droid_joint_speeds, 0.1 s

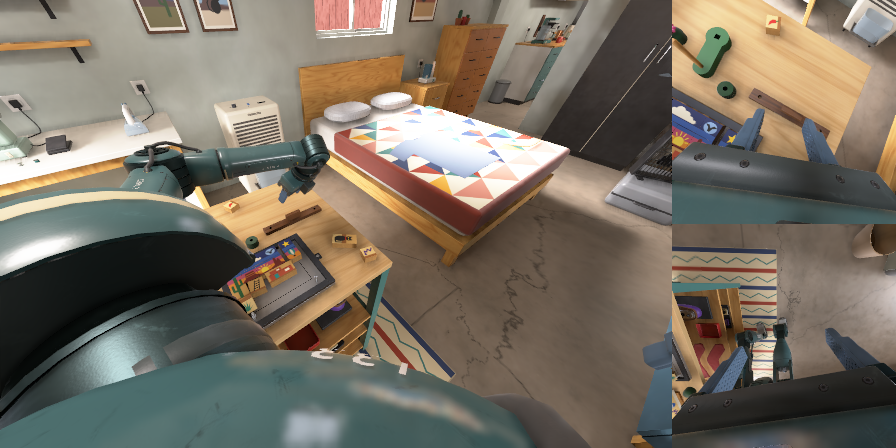R joints 113 58 -94 123 -71 97 -114, 356 -216 319, 0 0 -100, 0 -100 0, 110. L joints 59 69 -67 95 -131 101 116, 439 524 155, -3 56 -83, 100 6 0, 54. Torso joints 419. Base. Head 39 44. Camera 93 52 571, 56 46 -69, 64 -77 0

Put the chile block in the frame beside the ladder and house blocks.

[0.00, 0.00, 0.00, 0.00, 0.00, 0.00, 0.00, 0.00, -0.19, 0.29, 0.02, -0.34, 0.04, -0.46, -0.25, 0.51, 0.000, 0.000, 0.000, 0.00, 0.00, 0.00]
